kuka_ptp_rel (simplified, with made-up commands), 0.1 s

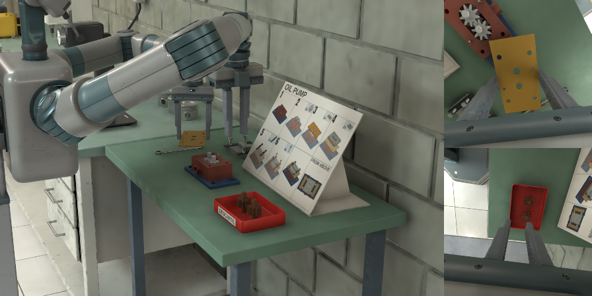R joints 138 53 -121 119 -62 86 147, 481 -301 244, 0 0 -100, 100 0 0, 30. L joints 94 36 -88 113 94 -93 -41, 545 148 97, 0 1 -100, -88 47 1, 80. Torso joints 646. Camera -249 -1834 756, 39 87 -31, 91 -41 0

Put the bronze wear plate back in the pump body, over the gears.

L: PTP_REL {A1 0.22, A2 -3.04, A3 -0.32, A4 -1.64, A5 0.22, A6 0.27, A7 6.74}
L: GRIP(69.8)
